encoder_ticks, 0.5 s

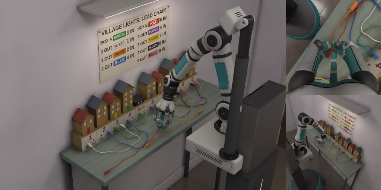R joints 0 12 135 31 39 -12, 417 85 913, -3 32 -95, 97 -20 -10, 18, tips 0 -17 147, 15 -5 146, 9 13 147, -10 16 148, -17 -6 148. Torso joints 666. Base. Camera -800 1597 2229, 58 -64 -50, -74 -67 1
2042,2188,3583,2402,2491,1906,18,0,-17,147,15,-5,146,9,13,147,-10,16,148,-17,-6,148,666,0,0,2048

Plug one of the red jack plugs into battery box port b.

2041,2198,3561,2372,2500,1878,15,0,-17,147,15,-5,147,9,14,147,-11,7,144,-12,1,144,667,0,0,2048
